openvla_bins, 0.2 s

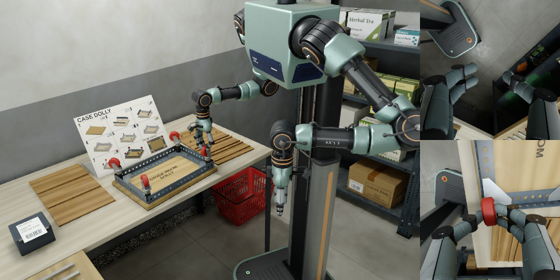R -22 31 1597, 6 88 46, -66 -31 68, 15, tips 0 -17 145, 12 14 145, -12 16 146. L 213 196 1073, 6 89 46, -20 46 -86, 39, tips 0 29 145, 12 -27 146, -12 -27 146. Base. Camera 895, -6 -89 -46

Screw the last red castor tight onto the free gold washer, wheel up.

127 127 130 130 172 152 0 128 128 128 128 128 128 128 128 128 128 128 128 128 128 128 78 128 128 128 128 128 128 128 128 128 128 128 128
